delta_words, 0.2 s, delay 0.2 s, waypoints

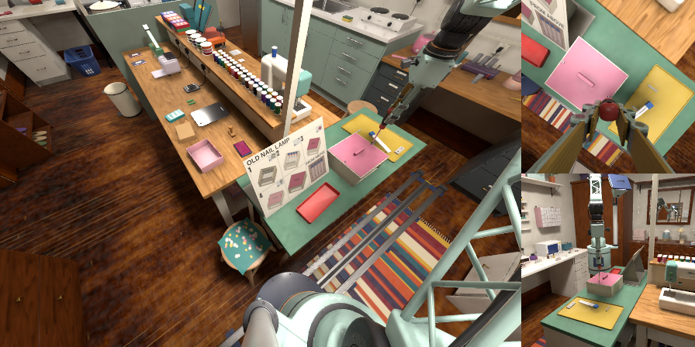R 566 491 622, 0 100 0, 42 0 91, 31. Base. Camera 1565, 0 84 55, 100 0 0

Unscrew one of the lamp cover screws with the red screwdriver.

R right 1 away 3 cw 38 close 31 B500500500
